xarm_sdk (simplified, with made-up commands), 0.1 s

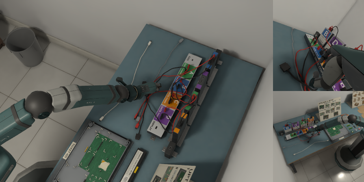R 706 -431 70, 26 -1 -97, 68 -71 19, 18, tips 17 24 106, 17 70 108, 6 44 75. Base. Camera 120 -762 1431, 37 26 -89, 45 -89 -7
arm.set_servo_cartesian([706.2, -430.6, 70.4, 168.8, -9.9, 45.9])
arm.set_gripper_position(160)
arm.move_thumb(16.6, 23.9, 106.1)
arm.move_index(16.8, 70.4, 107.6)
arm.move_middle(5.9, 43.5, 74.6)
base.move(0.0, 0.0, 0.0)

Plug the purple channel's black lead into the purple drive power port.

arm.set_servo_cartesian([717.9, -409.6, 55.8, 172.6, -16.4, 39.8])
arm.set_gripper_position(162)
arm.move_thumb(16.6, 23.8, 106.0)
arm.move_index(16.8, 70.3, 107.6)
arm.move_middle(5.9, 44.2, 75.4)
base.move(0.1, 0.0, 0.0)
